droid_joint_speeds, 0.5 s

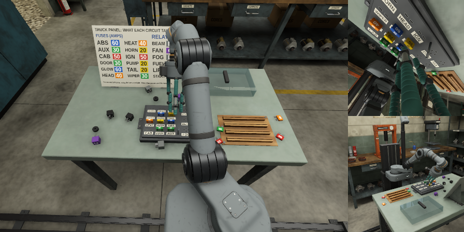R joints -36 26 44 68 -40 130 -126, 459 178 89, -59 1 -81, 81 -1 -59, 39. Torso joints 622. Base. Head 2 54. Camera 13 172 647, 59 2 -81, 3 -100 0

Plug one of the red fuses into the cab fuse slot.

[-0.04, 0.62, -0.56, 0.71, 0.09, -0.72, 0.20, 0.64, 0.000, 0.000, 0.000, 0.000, 0.00, 0.00]
